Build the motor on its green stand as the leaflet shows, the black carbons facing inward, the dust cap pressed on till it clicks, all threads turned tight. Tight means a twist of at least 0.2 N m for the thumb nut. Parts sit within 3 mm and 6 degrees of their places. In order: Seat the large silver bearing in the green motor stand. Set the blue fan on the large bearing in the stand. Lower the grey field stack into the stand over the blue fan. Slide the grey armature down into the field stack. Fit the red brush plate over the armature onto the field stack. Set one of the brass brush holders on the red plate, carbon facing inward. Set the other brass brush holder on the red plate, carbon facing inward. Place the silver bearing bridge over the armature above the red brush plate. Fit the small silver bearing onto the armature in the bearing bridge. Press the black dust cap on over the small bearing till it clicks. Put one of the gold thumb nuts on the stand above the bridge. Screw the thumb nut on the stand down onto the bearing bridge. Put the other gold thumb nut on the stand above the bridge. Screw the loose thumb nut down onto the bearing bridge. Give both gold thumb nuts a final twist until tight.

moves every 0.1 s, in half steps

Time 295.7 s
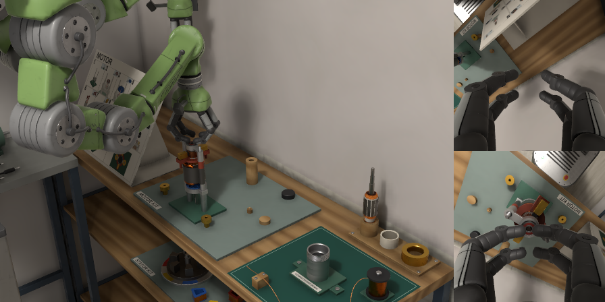C527 R471680620501600500405501530007t518488631i518512631m482512631r482487631e433639556 L462644697501600500498500600033t518525646i518476646m482475647r482524647e405603649

R497522493i500502503
R499524495
R499526495
hold
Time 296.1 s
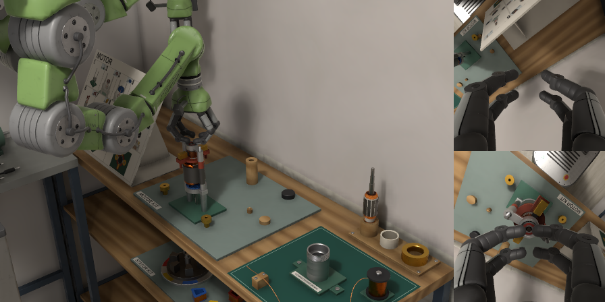C527 R471681620501600500405501530007t518488630i518512630m482512631r482487631e433639556 L462644697501600500498500600033t518525646i518476646m482475647r482524647e405603649

Ri500503504
R499514495
R498502496
R499492497
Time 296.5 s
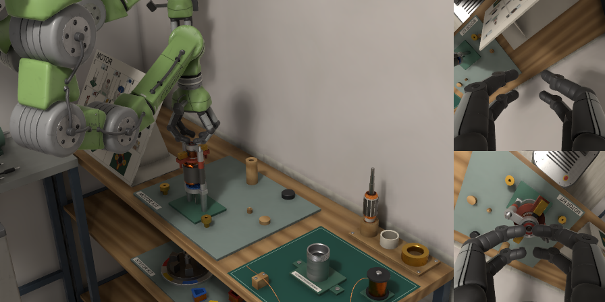C527 R471680620500600499405500530008t518488632i518512631m482512631r482487631e433639557 L462645697501600500498500600033t518525646i518476646m482475647r482524647e405603649

R499486497t500496504
R498488496t500497502
R497492498t500501498i500499498
Rt500503497
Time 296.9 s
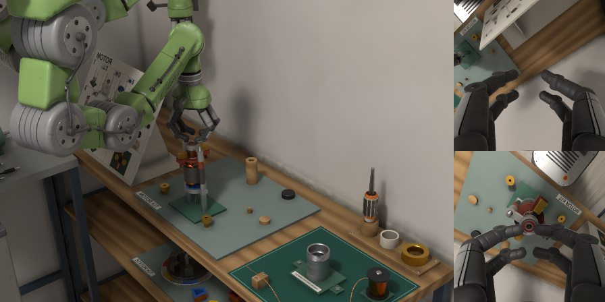C527 R471678620500600500405500530012t518486633i518514633m482512631r482487631e433638556 L462644697501600500498500600033t518525646i518476646m482475647r482524647e405603649

Rt500503497
R501496498i500499499
R501478498
R504460498500494500500t500497499i500502499m500503499r500498499
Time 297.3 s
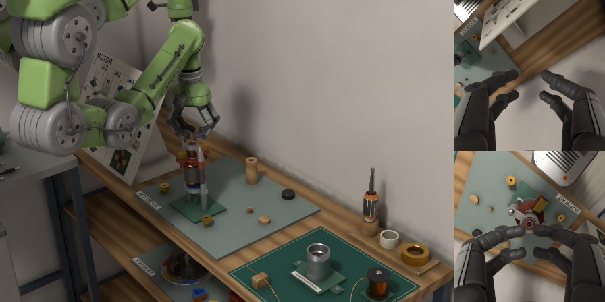C527 R472675620500600500405500530009t518488631i518513631m482512631r482487631e434637557 L462644697501600500498500600033t518525646i518476646m482475647r482524647e405603649

R517454499500474500500t500492500i500508500m500508500r500492500
R537464501500452500500t500487500i500513500m500513500r500487500
R553494501500436500500t500485500i500515500m500515500r500485500
R559526502500426500500r500489500
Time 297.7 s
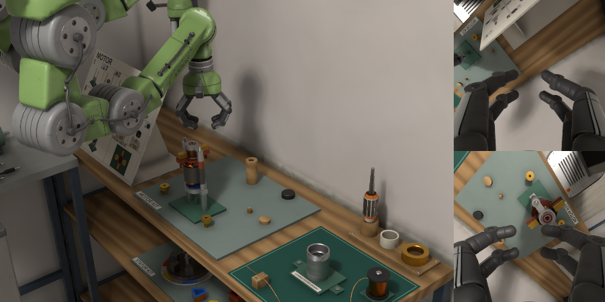C527 R480671621500600500400500494036t518473631i518525631m482525631r482475631e437630559 L462644697501600500498500600033t518525646i518476646m482475647r482524647e405603649

R562544502500422500500
R562548502501422498500m500503500
R560548501501422498500
R560548501501422498500i500501500
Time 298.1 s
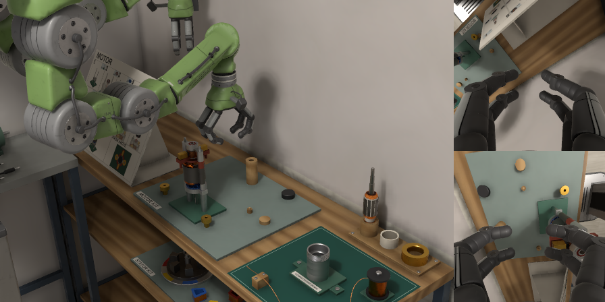C527 R493681621500600499419499441044t518470631i518529631m482530630r482471631e443631562 L462644697501600500498500600033t518525646i518476646m482475647r482524647e405603649

R561548504501422498500
R561550504501422498500
R562548502503422499500
R562548502503422499500
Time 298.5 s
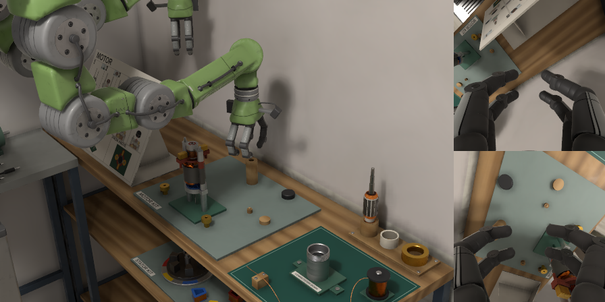C527 R506691622499600499463499407044t518470631i518530631m482530630r482471631e451630567 L462644697501600500498500600033t518525646i518476646m482475647r482524647e405603649

R562548502501422498500
R561550504501422498500
R561552504504422498500
R559558502504424498500
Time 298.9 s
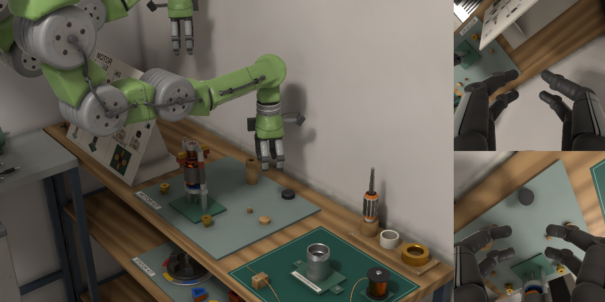C527 R519702623499600500518500402044t518470631i518530631m482530630r482471631e461628571 L462644697501600500498500600033t518525646i518476646m482475647r482524647e405603649

R551574500501436498500
R538584502501450498500
R521578501501472498500
R505558499502490497500e516518512
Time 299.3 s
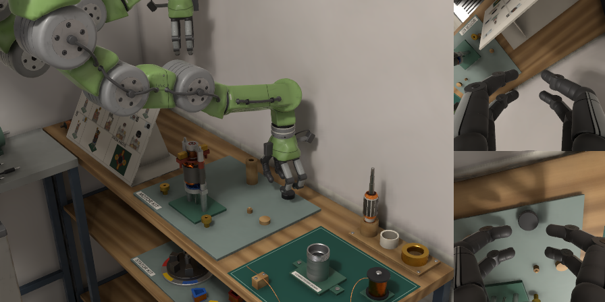C527 R526718624499600499547500412044t518470631i518530631m482530630r482471631e471626577 L462644697501600500498500600033t518525646i518476646m482475647r482524647e405603649

R498532499502498497500
hold
hold
hold
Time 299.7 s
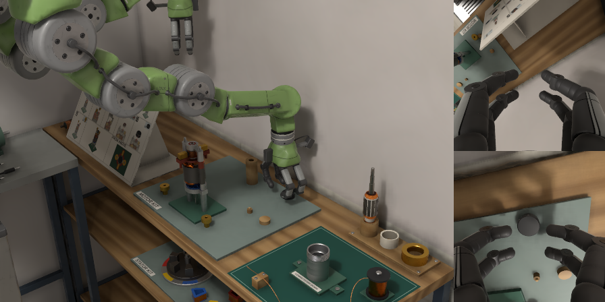C527 R526721624500600500547500412044t518470631i518530631m482530630r482471631e471628577 L462644697501600500498500600033t518525646i518476646m482475647r482524647e405604649

hold
hold
R495498497
hold
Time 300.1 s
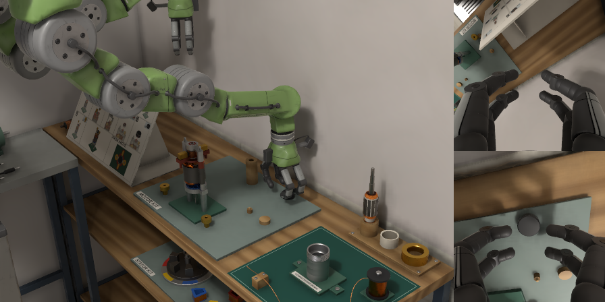C527 R526721624500600500547500412044t518470631i518530631m482530630r482471631e471629577 L462644697501600500498500600033t518525646i518476646m482475647r482524647e405604649

hold
hold
hold
hold
R498510496
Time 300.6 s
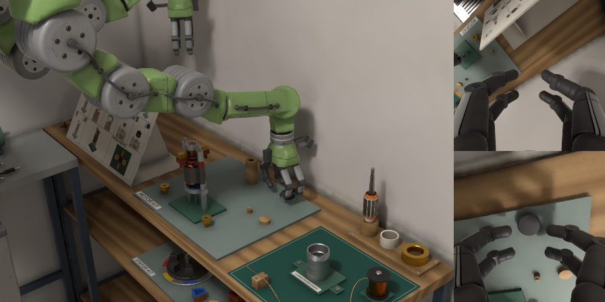C527 R526721624500600500547500412044t518470631i518530631m482530630r482471631e471629577 L462644697501600500498500600033t518525646i518476646m482475647r482524647e405604649

R496522495
R496526495
R498520496
R498510496
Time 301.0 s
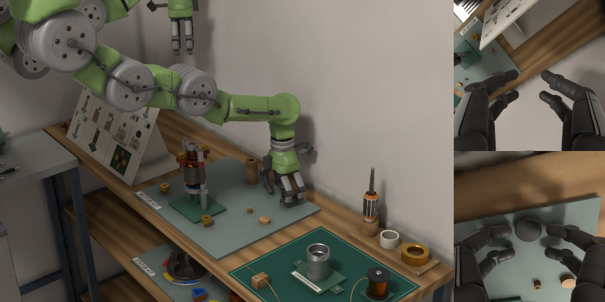C527 R526726624500600500547500412044t518470631i518530631m482530630r482471631e473628579 L462644697501600500498500600033t518525646i518476646m482475647r482524647e405604649

hold
R495496497
Rt500504500i500497500m500497500r500503500
Rt500506500i500495500m500495500r500505500
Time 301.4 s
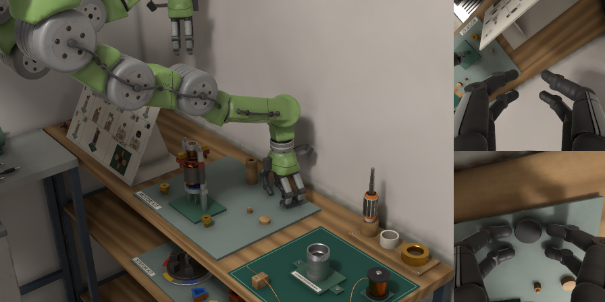C527 R526727624500600500547500412043t518471631i518530631m482530630r482471631e473629579 L462644697501600500498500600033t518525646i518476646m482475647r482524647e405604649

Ri500495500r500505500
Rt500503500i500495500m500495500r500505500
Rt500502500i500495500m500495500r500505500
Ri500498500m500495500r500505500
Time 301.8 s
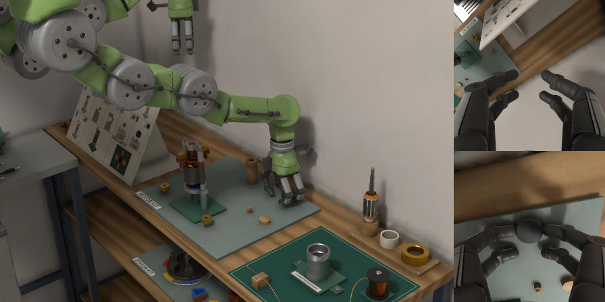C527 R526727624500600500547500412033t518476631i518524631m482524630r482477631e473629579 L462644697501600500498500600033t518525646i518476646m482475647r482524647e405604649

Rt500497500i500500499m500495500r500505500
Ri500501499m500495500r500505500
Rm500495500r500505500
Rm500495500r500505500
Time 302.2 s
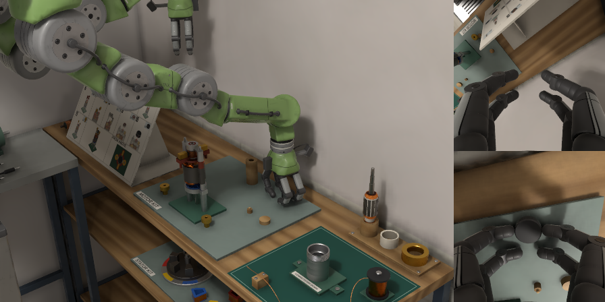C527 R526727624500600500547500412036t518473631i518525630m482518630r482483631e473629579 L462644697501600500498500600033t518525646i518476646m482475647r482524647e405604649

Rm500495500r500505500
Rm500495500r500505500
Rm500495500r500505500
Rm500495500r500505500
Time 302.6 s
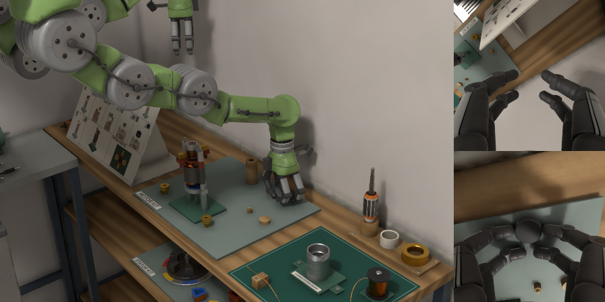C527 R526727624500600500547500412036t518473631i518525630m482512630r482488631e473629579 L462644697501600500498500600033t518525646i518476646m482475647r482524647e405604649

Rm500495500r500505500
Rm500495500r500505500
Rm500495500r500505500
Rt500508499i500495499m500497498r500504498
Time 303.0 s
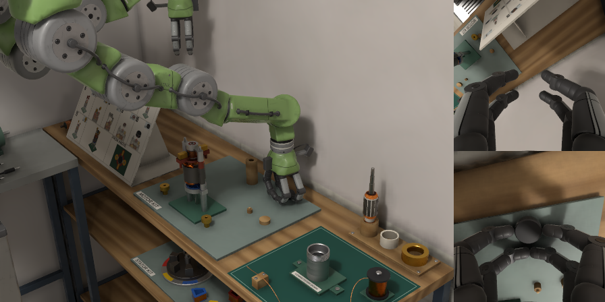C527 R526727624500600500547500412036t518473631i518525630m482507631r482493631e473629579 L462644697501600500498500600033t518525646i518476646m482475647r482524647e405604649

Rt500514496i500487495m500490493r500510492
Rt500497500i500496501m500497500r500502500
Rt500507498i500493498m500493497r500507497
Rt500512495i500486494m500486492r500514492
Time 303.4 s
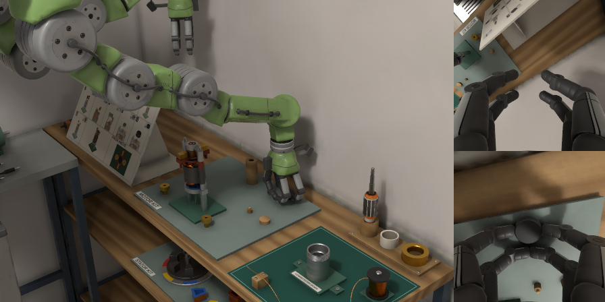C527 R526727624500600500547500412031t518475631i518522631m482506631r482494631e473629579 L462644697501600500498500600033t518525646i518476646m482475647r482524647e405604649

Rt500519491i500481489m500480485r500520484
Rt500516492i500480489r500520485
Rt500517492i500478488m500480486r500521485
hold
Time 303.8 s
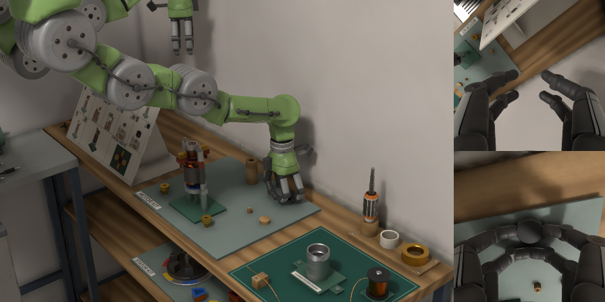C527 R526727624500600500547500412029t518479631i518523630m482505630r482495630e473629579 L462644697501600500498500600033t518525646i518476646m482475647r482524647e405604649

hold
R498476496e492508493
R498448496
R496416495
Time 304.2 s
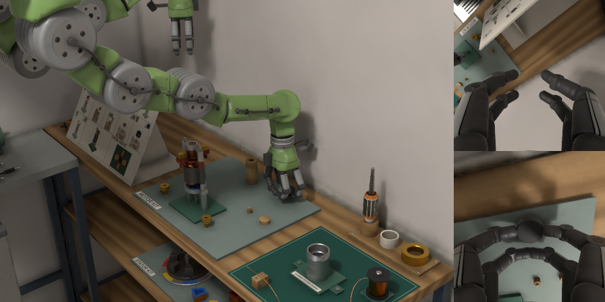C527 R526722624500600500547500412029t518479631i518524630m482505630r482495630e471631577 L462644697500600500498500600033t518525646i518476646m482475647r482524647e405603649

R493394496
R495378497
R489374498499502502500
R464386495499508502500
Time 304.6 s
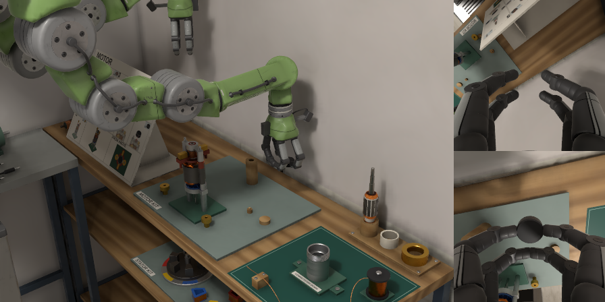C527 R525699623501600500547500411029t518479631i518524630m482505630r482495630e466629573 L462644697501600500498500600033t518525646i518476646m482475647r482524647e405604649

R433400491499514502500
R401428486499520502500
R384446484499524502500
R376458482498526503500
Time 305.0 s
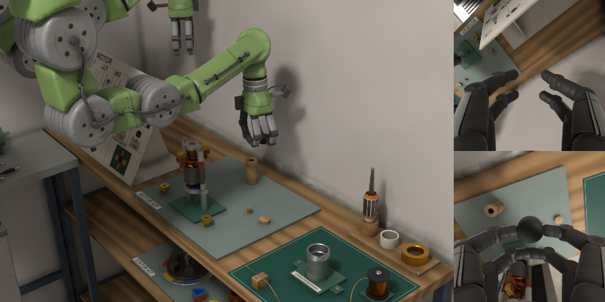C527 R507683621501600501535500406028t518479631i518524630m482505630r482495630e452630566 L462644697500600500498500600033t518525646i518476646m482475647r482524647e405603649

R376460482498528503500
R377462483498528503500
R379464484498526503500
R381468485498526503500
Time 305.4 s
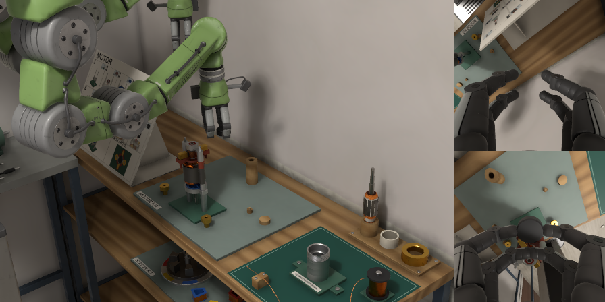C527 R482674618501600501516501401028t518479631i518524630m482505630r482495630e437631557 L462644697501600500498500600033t518525646i518476646m482475647r482524647e405603649

R390478486499524502500
R423506489499516502500
R460530493498508503500
R486530496498504503500
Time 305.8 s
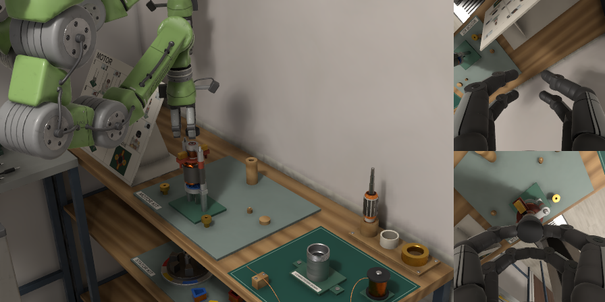C527 R466674616501600501504500400028t518479631i518524630m482505630r482495630e430633551 L462644697501600500498500600033t518525646i518476646m482475647r482524647e405604649

hold
R498502499
hold
hold
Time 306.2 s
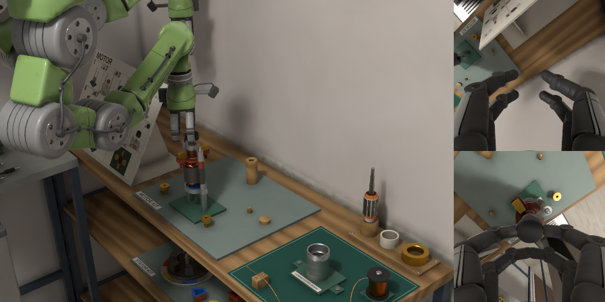C527 R466676616500600500503500400028t518479631i518524630m482505630r482495630e429634551 L462645697501600500498500600033t518525646i518476646m482475647r482524647e405604649

hold
R499506497t500519489i500473484m500476482r500524481
R499516497t500527481i500463471m500467467r500533466
R498518499t500530477i500459465m500464460r500536459
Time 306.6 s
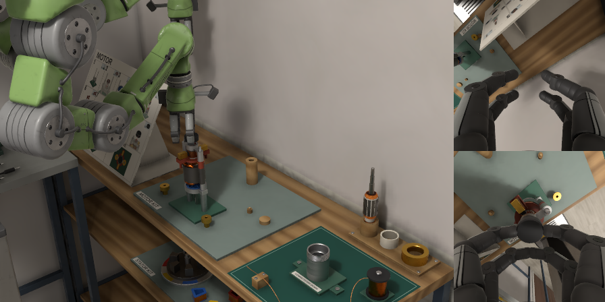C527 R465678616500600500503500400028t518479631i518524630m482505630r482495630e429635550 L462644697501600500498500600033t518525646i518476646m482475647r482524647e405604649

R498516499t500531476i500458464m500463459r500537458
R498512499
R499508497i500458463
R499504497
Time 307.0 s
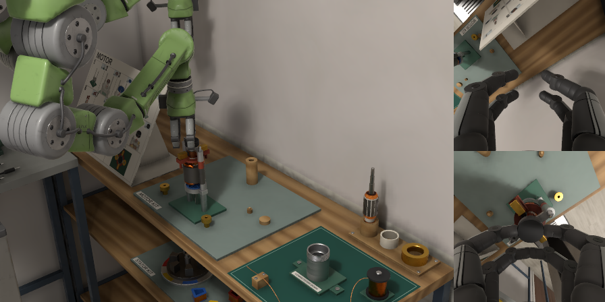C527 R465681616500600500503500400028t519480631i518524631m482505630r482496630e429637550 L462644697501600500498500600033t518525646i518476646m482475647r482524647e405604649

hold
hold
hold
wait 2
R498506496
